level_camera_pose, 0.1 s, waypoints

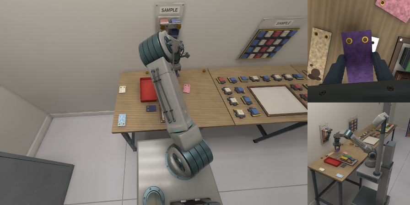R 149 595 658, 7 100 3, 33 1 -95, 47. Base. Head -5 56. Camera 696, 0 83 56, 100 0 0
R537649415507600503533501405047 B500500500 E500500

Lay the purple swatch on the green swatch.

R538640394499600504582504444037 B501500500 E499500
